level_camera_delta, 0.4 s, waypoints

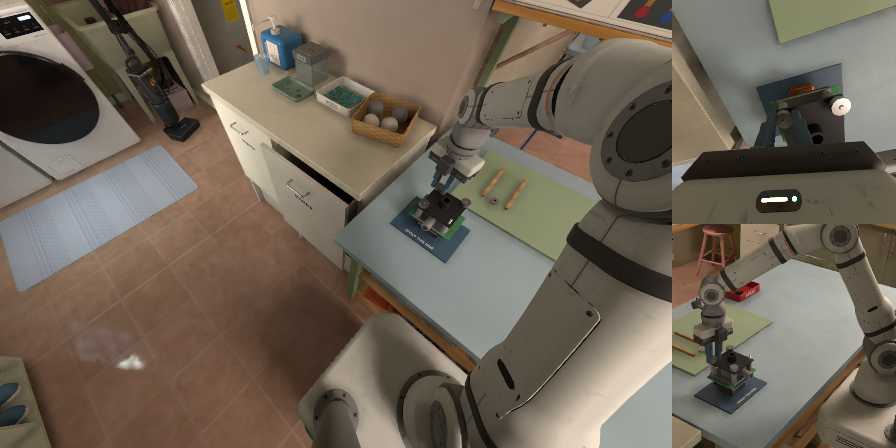R 281 499 432, 0 100 0, 59 0 -81, 22. Base. Camera 626, 0 85 53, 100 0 0

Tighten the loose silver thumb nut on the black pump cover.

R500506500500545500495 B500500500
